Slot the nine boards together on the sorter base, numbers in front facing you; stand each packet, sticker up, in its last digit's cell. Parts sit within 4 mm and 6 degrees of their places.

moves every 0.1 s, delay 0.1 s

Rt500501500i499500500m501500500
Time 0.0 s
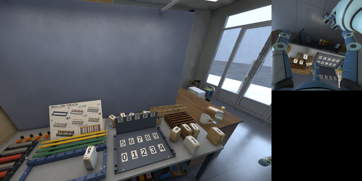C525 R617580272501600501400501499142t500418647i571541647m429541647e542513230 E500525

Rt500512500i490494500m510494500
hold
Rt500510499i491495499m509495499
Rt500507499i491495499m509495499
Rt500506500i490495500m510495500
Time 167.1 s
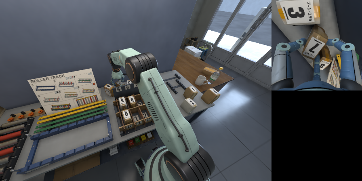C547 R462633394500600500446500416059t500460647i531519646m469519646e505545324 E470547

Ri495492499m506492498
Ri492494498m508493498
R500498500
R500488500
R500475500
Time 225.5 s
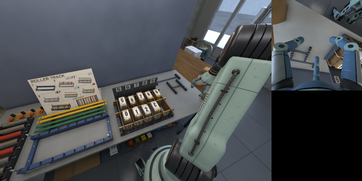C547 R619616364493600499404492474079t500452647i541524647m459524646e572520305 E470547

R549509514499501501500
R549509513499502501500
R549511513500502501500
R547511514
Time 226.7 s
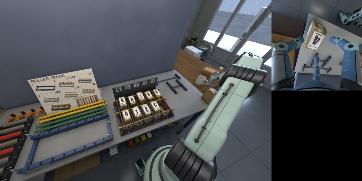C547 R659625376490599498403489478079t500452647i541524647m459524646e603554318 E470547

R500501500500499500500
R499503497500497500500
R498506494500495500500
R498510495500495500500
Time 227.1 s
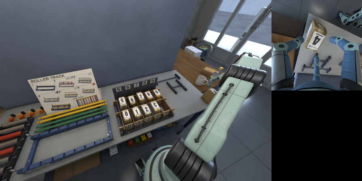C547 R659626376490599497404489476079t500452647i541524647m459524646e603554318 E470547

R498513497500497500500
R499514498500498500500
R500512499
R500508500
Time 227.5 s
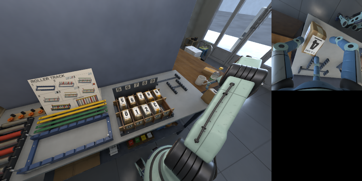C547 R659631374490599497405489471079t500452647i541524647m459524646e603553318 E470547

hold
hold
hold
Rt500512500i490494500m510494500
hold
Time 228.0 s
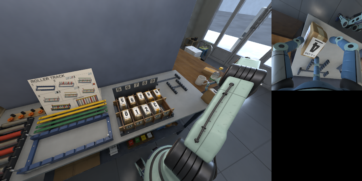C547 R659633374490599497405489471079t500452647i541524647m459524646e603553318 E470547

Rt500513500i489494500m510494500
Rt500503499i499498500m501499500
Rt500506498i496496498m505496498
Rt500509497i491493497m509493497
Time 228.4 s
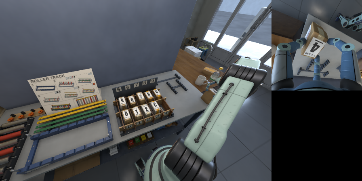C547 R659633374490599497405489471067t500458648i535522647m465522647e603553318 E470547

Rt500511497i489492497m511492497
hold
hold
hold
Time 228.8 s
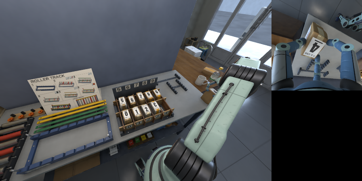C547 R659633374490599497405489471061t500459647i531521646m469521646e603553318 E470547

R500493500
R499481500
R494471498
R486466496
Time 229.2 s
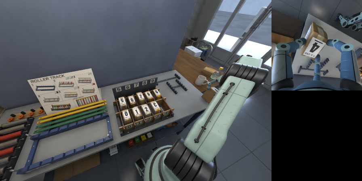C547 R658627374490599497405489471061t500458647i530521646m470521646e602552318 E470547

R476465495
R465469492500499500500
R457475490
R453479489
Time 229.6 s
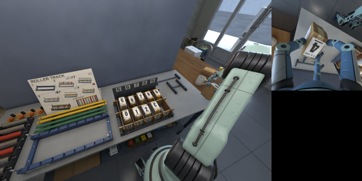C547 R646614371490599497405490470061t500458647i530521646m470521646e593538314 E470547

R451484488499499500500
R450488488
R449491488500499501500
R449493488500498501500
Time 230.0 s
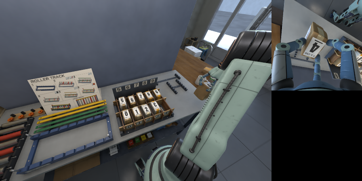C547 R625608365491600497405490469061t500458647i530521646m470521646e577523306 E470547

R449494488
R448495488499499501500
R449496488
R449497487500499501500
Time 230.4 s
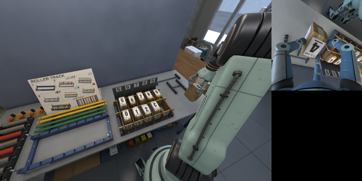C547 R602606359490599497406490467061t500458647i530521646m470521646e563513298 E470547

R450497488500498500500
R450497488
R449497488
R449498488499499501500
